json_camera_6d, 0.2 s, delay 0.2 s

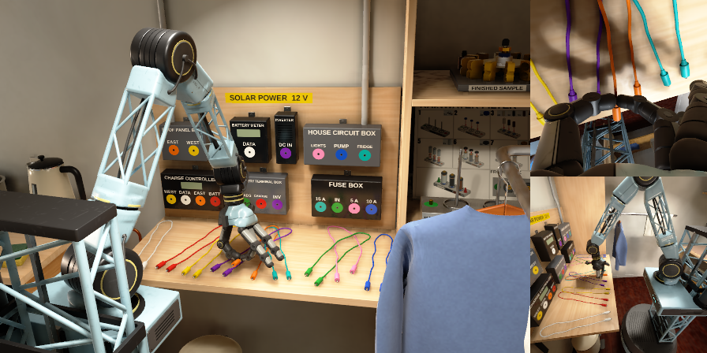R -70 253 1588, 12 98 15, 84 -3 -54, 0, tips 0 -16 157, 30 118 163, 0 6 160, -30 118 163. Base. Camera 836, -5 -93 -35
{"arm": {"position": [-0.070, 0.253, 1.588], "rotation": [0.525, -0.190, 0.830, 0.842, -0.025, -0.539], "gripper": 0.000, "thumb": [0.000, -0.016, 0.157], "index": [0.030, 0.118, 0.163], "middle": [0.000, 0.006, 0.160], "ring": [-0.030, 0.118, 0.163]}, "base": [0.000, 0.000, 0.000]}

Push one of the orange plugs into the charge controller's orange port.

{"arm": {"position": [-0.070, 0.249, 1.588], "rotation": [0.525, -0.186, 0.830, 0.842, -0.026, -0.538], "gripper": 0.000, "thumb": [0.000, -0.008, 0.154], "index": [0.030, 0.108, 0.170], "middle": [0.000, -0.006, 0.154], "ring": [-0.030, 0.108, 0.170]}, "base": [0.000, 0.000, 0.000]}
